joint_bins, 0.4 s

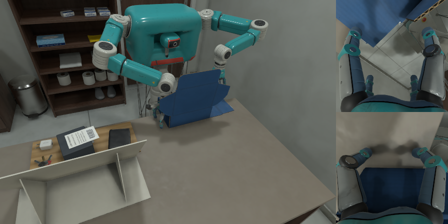R joints 81 44 -85 86 90 -73 -78, 504 -169 833, 0 3 -100, -72 69 2, 96, tips 0 -55 123, 55 0 123, 0 54 123, -54 0 123. L joints 79 58 -83 122 -96 77 -9, 373 194 867, 1 0 -100, 0 -100 0, 126, tips 0 73 123, 73 0 123, 0 -73 123, -73 0 123. Torso joints 410. Base. Camera 1187 -490 1531, -68 33 -65, 39 92 6

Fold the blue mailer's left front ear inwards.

128 128 128 128 128 128 128 163 128 128 128 128 128 128 128 128 128 127 128 128 132 102 130 78 135 131 104 255 128 128 128 128 128 128 128 128 128 128 128 128 128 128 128 128
